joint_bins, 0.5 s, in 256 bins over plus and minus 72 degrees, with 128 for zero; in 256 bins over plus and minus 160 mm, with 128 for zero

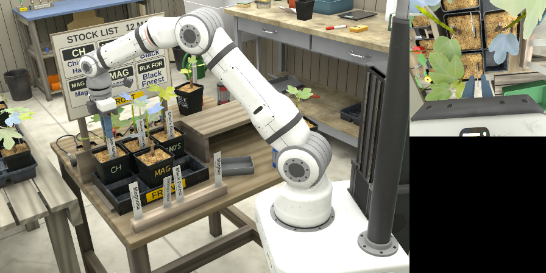R joints 33 36 77 0 66 -61, 578 -343 212, 0 0 -100, -47 88 0, 14. Torso joints 481. Base. Camera 353 945 822, -5 -89 -45, -99 9 -7

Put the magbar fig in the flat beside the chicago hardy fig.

128 125 125 128 134 128 32 128 128 128 128
